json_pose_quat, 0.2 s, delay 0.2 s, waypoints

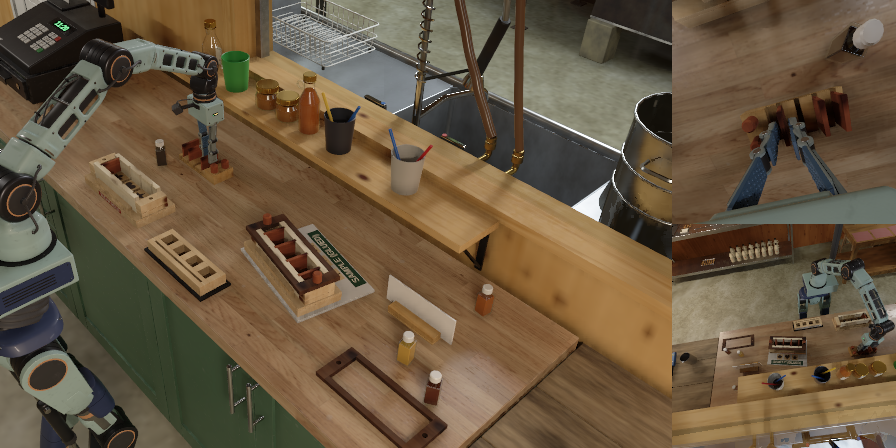R 651 161 969, 0 -1 -100, 2 100 -1, 19. Base. Camera -349 -1344 2103, 57 55 -61, 72 -69 4
{"arm": {"position": [0.651, 0.161, 0.969], "rotation": [0.001, -0.011, -1.000, 0.003], "gripper": 0.019}, "base": [0.000, 0.000, 0.000]}

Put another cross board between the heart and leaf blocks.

{"arm": {"position": [0.652, 0.162, 0.970], "rotation": [0.003, -0.007, -1.000, 0.002], "gripper": 0.000}}
